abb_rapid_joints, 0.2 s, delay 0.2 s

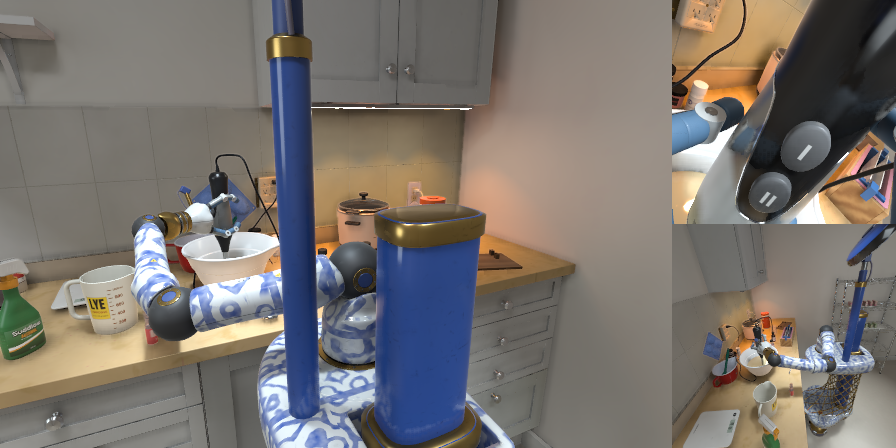R joints -84 101 -109 85 24 63 160, 569 169 256, 53 -85 -2, -85 -53 0, 66, tips 0 -38 143, 36 21 146, -36 21 147. Torso joints 577. Base. Camera -542 294 497, 89 -38 -25, -39 -92 -1
MoveAbsJ [-84.3,101.2,-108.7,84.7,23.6,63.4,160.1], vmax, fine, tool0;
g_MoveTo 65.6;
Set_thumb [0.0,-38.3,143.3];
Set_index [36.3,21.4,146.2];
Set_middle [-36.2,21.5,146.7];
Set_torso [577.0];
Set_base [0.0,0.0,0.0];

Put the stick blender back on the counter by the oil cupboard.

MoveAbsJ [-81.2,100.5,-109.7,78.1,21.7,71.8,162.1], vmax, fine, tool0;
g_MoveTo 65.4;
Set_thumb [0.0,-39.0,143.4];
Set_index [36.0,21.4,146.4];
Set_middle [-36.7,21.9,146.3];
